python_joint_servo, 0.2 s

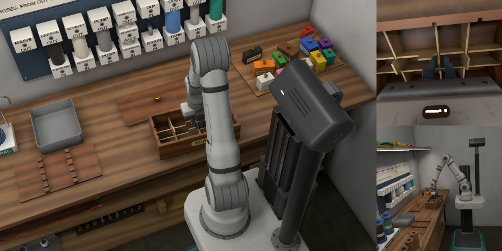R joints 100 26 127 0 27 -5, -14 -402 60, 0 1 -100, -100 9 0, 19. Torso joints 442. Base. Camera 404 638 1463, -21 -59 -78, -92 38 -3
arm.servo_j([1.753, 0.452, 2.218, -0.001, 0.479, -0.094])
arm.gripper.move(0.019)
torso.move(0.442)
base.move(0.000, 0.000, 0.000)

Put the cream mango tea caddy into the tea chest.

arm.servo_j([1.753, 0.450, 2.218, -0.001, 0.481, -0.095])
arm.gripper.move(0.021)
